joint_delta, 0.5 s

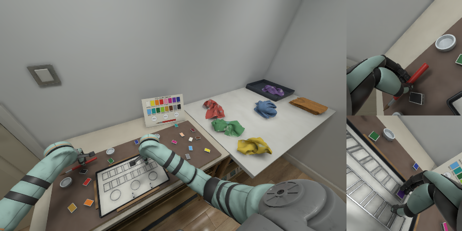R joints 28 13 -23 101 41 -109 68, 489 -117 49, -12 0 -99, 99 0 -12, 36, tips 13 15 104, 18 64 105, 4 63 105. L joints 50 27 -39 76 48 -86 73, 602 145 61, -5 -1 -100, -100 -8 5, 6, tips 13 -30 104, 17 -48 105, 3 -48 105. Torso joints 287. Base. Camera 112 -43 628, 67 -41 -62, -49 -87 4

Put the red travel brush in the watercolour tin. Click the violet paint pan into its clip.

R513509543514542456493501t500500500i500500500m500500501 L489458498612608287632494t501489496i500509497m501504498 B500500500
